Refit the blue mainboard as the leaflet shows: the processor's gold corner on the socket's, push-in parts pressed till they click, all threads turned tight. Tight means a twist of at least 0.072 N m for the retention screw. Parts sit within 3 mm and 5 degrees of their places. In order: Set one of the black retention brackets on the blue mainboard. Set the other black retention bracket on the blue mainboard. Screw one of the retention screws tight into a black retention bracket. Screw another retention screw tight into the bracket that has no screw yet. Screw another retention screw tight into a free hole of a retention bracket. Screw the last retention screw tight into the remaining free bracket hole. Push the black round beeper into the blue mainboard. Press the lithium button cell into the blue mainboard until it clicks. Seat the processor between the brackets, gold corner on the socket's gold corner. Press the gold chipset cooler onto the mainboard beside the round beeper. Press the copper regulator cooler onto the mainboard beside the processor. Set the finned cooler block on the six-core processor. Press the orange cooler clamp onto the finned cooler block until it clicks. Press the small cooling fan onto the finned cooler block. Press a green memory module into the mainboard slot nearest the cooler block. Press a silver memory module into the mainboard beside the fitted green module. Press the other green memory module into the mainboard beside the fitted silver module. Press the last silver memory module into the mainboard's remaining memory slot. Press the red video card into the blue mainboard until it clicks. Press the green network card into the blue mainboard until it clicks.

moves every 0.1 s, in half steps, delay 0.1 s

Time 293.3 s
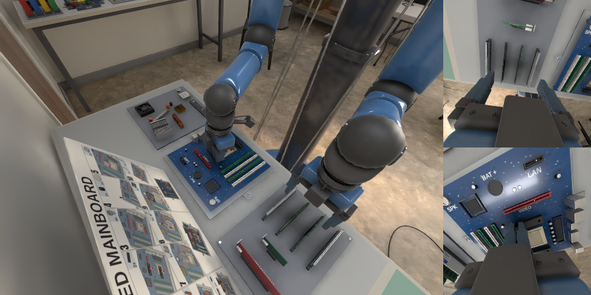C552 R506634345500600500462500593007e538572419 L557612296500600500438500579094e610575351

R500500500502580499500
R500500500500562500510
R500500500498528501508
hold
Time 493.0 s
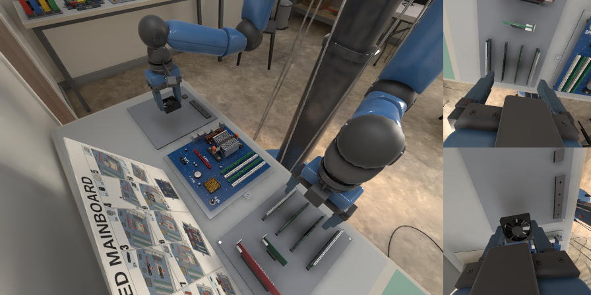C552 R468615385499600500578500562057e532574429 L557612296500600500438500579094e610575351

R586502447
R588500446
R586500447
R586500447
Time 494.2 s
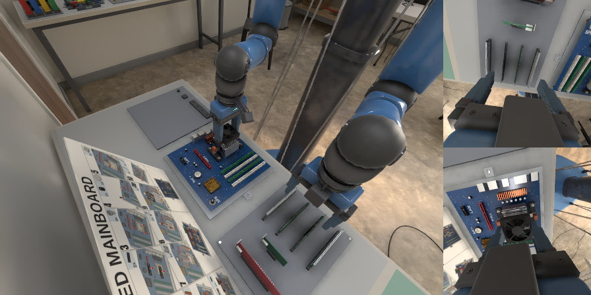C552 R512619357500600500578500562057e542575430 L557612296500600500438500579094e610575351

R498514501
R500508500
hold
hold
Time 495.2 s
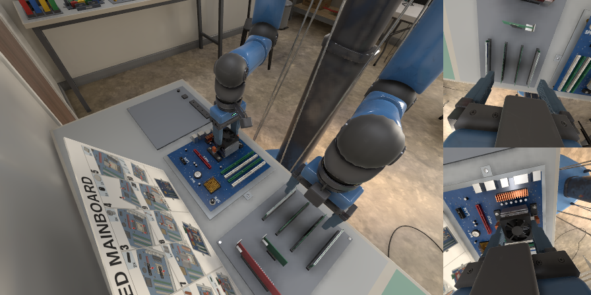C552 R512623357500600500578500562057e543575430 L557612296500600500438500579094e610575351

R500514500
R501518502
R501524502
R501530502
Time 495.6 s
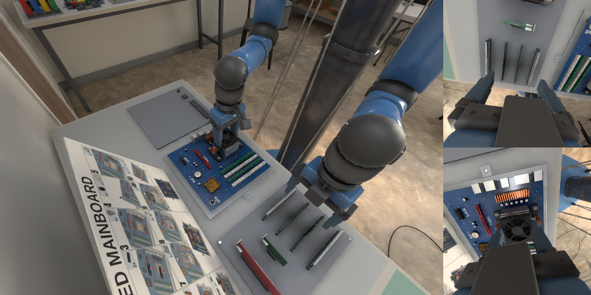C552 R512624357500600500578501562057e543575430 L557611296500600500438500579094e610575351

hold
hold
hold
R501518502
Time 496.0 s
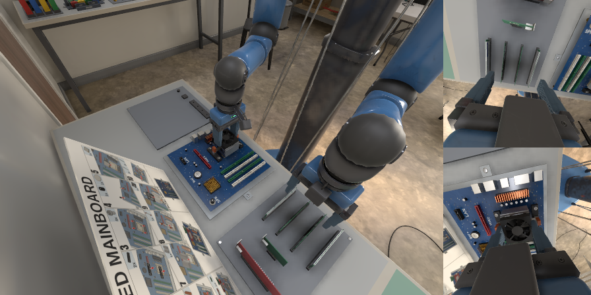C552 R512624357500600500578501562057e543575430 L558611296500600500438500579094e610575352

R501508502
R500502500
R500498500
R500496500
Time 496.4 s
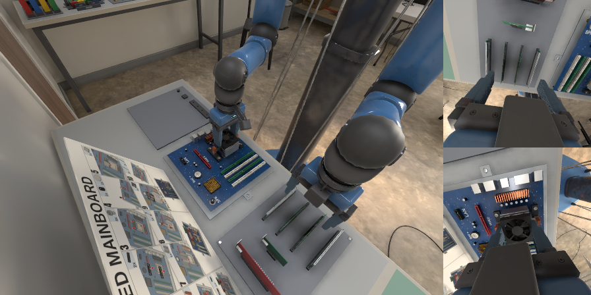C552 R512624357500600500578500562057e543575430 L557612296500600500438500579094e610575351

hold
hold
R502498499500502500510 L503518503500498500460
R502496499500502500508 L505538507500498500460
R500486500 L504550509500500500460
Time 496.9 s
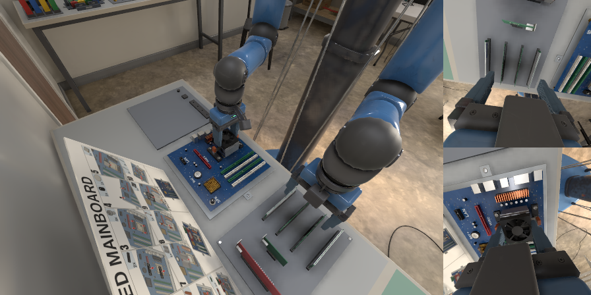C552 R512624357500600500579500562057e543575430 L558616296500600500438500578085e612575353

R499474503 L504554509500500500460
R493456510 L504552509500500500460
R485454520 L503546507498500501460
R466466537 L502534505498500501461
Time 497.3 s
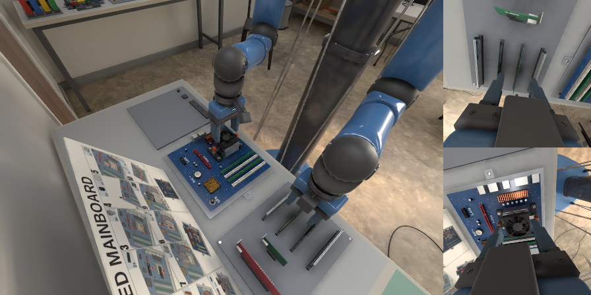C552 R510616359500600500579500562065e542575430 L558627298500600500438500578054e614575355

R449484553500500500529 L502522504
R441494563
R436496568
R435496570 L500500500
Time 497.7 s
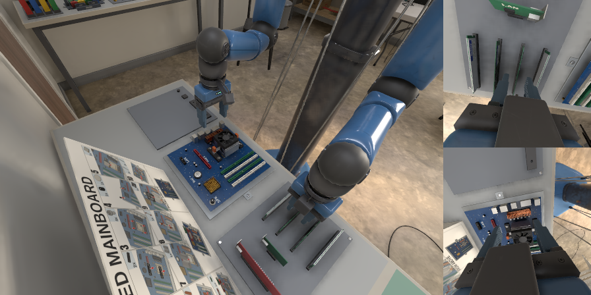C552 R498614372500600499579500562085e543575435 L559630298500600500438500578021e615575356

R434494568
R436496568
R436496568
R439496564
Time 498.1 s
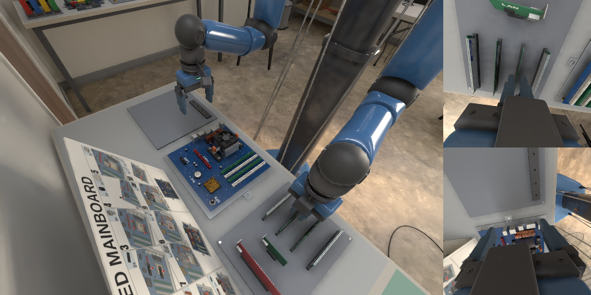C552 R484612387500600499579500562094e543575436 L559630298500600500438500578015e615575356

R443496560
R454496549
R465498535
R477498523
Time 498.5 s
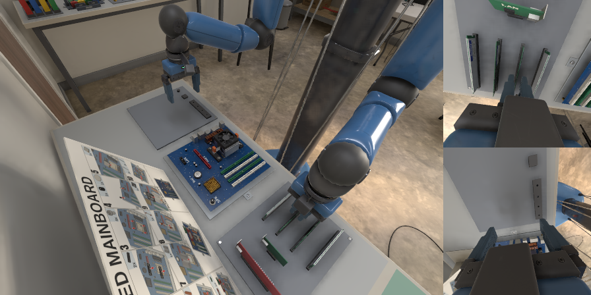C552 R473612398500600499579501562094e541575436 L559630298500600500438500578015e615575356

R487498515
R494500507
hold
R500500500
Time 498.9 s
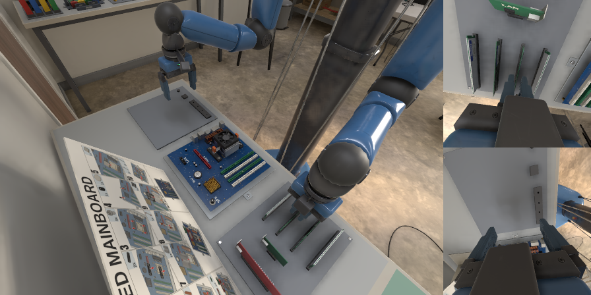C552 R472612400500600500579500562094e540575436 L559630298500600500438500578015e615575356

hold
L500502500
L499514498
L497524499
L497526499
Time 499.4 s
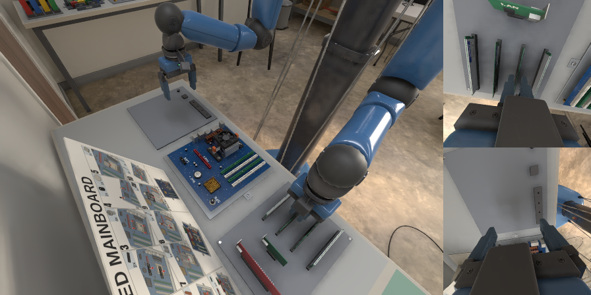C552 R472612400500600500579500562094e540575436 L558633298500600500438500578015e614575356

L500520500
hold
L500502500
L500500500500500500485
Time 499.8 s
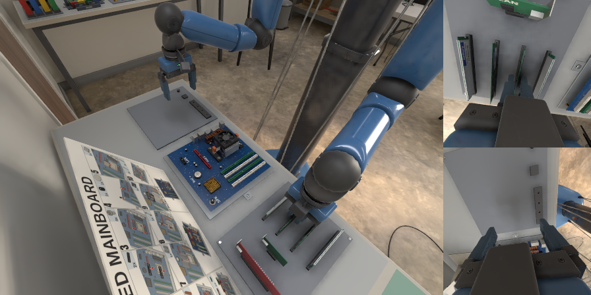C552 R472612400500600500579500562094e540575436 L558636298500600500438500578015e614575355

hold
hold
hold
hold
hold
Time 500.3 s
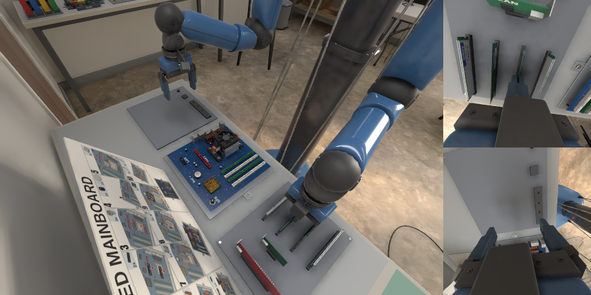C552 R472612400500600500579500562094e540575436 L558636298500600500438500578002e614575355

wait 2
L500480500
L497458503
L489444514
L478442529
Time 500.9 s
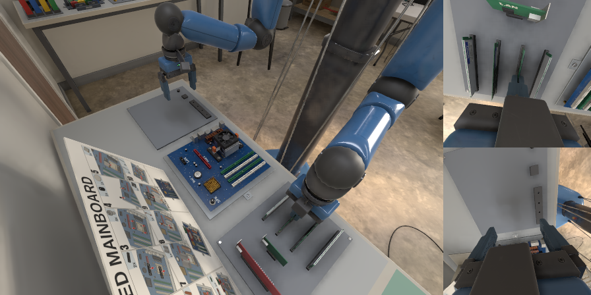C552 R472612400500600500579500562094e540575436 L558630299500600500438500578002e614575355

L459460551501500502500
L442480567
L435494577499500503500
L431498581
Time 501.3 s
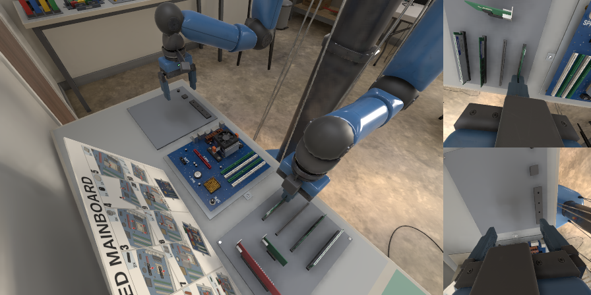C552 R472612400500600500579500562094e540575436 L548622311500600499438500578002e614575355

L431500581
L431500581500500504500
L431500581
L434502577
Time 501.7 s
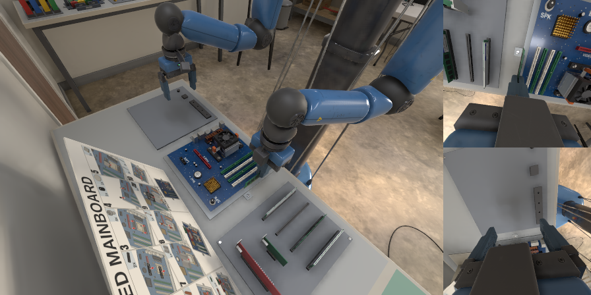C552 R472612400500600500579500562094e540575436 L533622329498600498438500578002e609575353

L444506566501500502500
L458510549
L477518528
L491524510
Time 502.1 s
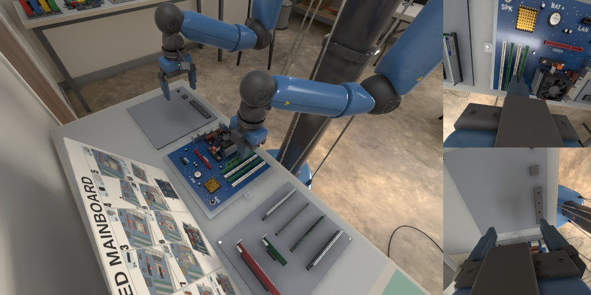C552 R472612400500600500579500562094e540575436 L523623341497600497438500578002e603575353

L498522501
L500516500
hold
hold
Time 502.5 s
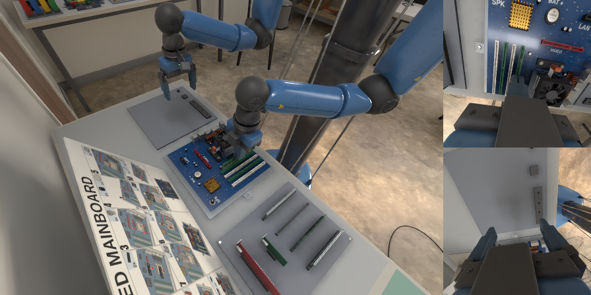C552 R472612400500600500579500562094e540575436 L522628342497600498438500578002e603575353

hold
hold
hold
L500506500
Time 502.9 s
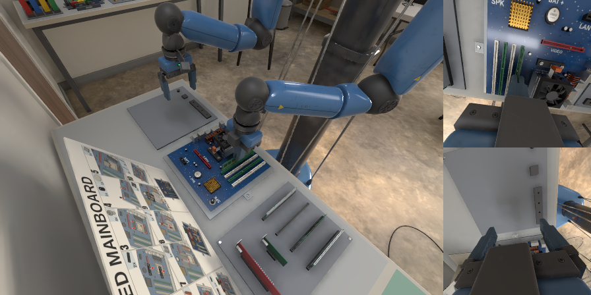C552 R472612400500600500579500562094e540575436 L522628342497600498438500578002e603575353

L499510498
L499510498498500501500
L500508500
L502506504
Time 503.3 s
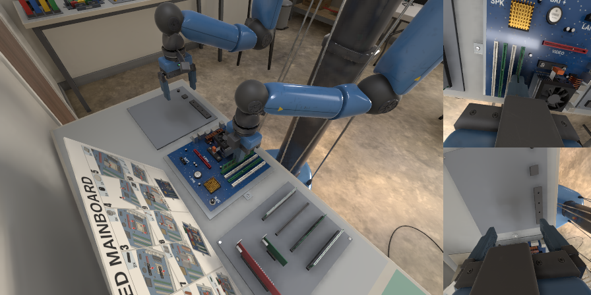C552 R472612400500600500579500562094e540575436 L521630342496600497438500578002e603575353

L504502505
L503502503504500498500
L501502502505500496500
L500502500504500494500
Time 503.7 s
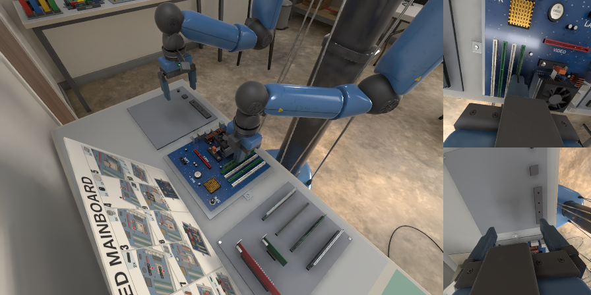C552 R472612400500600500579500562094e540575436 L522631343498600499438500578002e603575353

L500504500
L500508500
L500514500
L502522499
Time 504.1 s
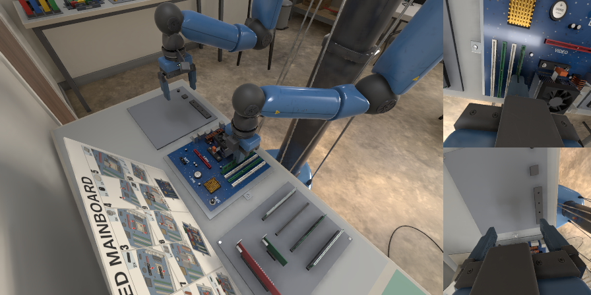C552 R472612400500600500579501562094e540575436 L522632343500600500438500578002e601574353

L502530499
L501536497
L503540497
L504540498
